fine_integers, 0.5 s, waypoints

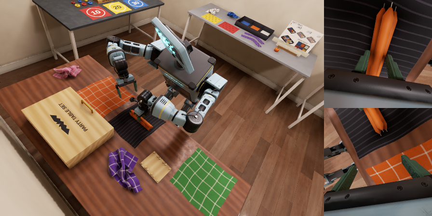R 443 -182 99, 0 37 -93, 95 -30 -12, 110. L 494 2 39, 0 0 -100, -100 0 0, 40. Base. Camera 1048 412 1005, -58 -29 -76, -63 75 19
44287,-18244,9925,-22865,-16404,-3207,11000,49368,235,3879,22153,-22235,64,4016,0,0,0

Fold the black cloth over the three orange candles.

43531,-17892,9614,-23591,-15934,-2800,5649,49069,435,5958,22290,-21991,129,4016,1,3,0
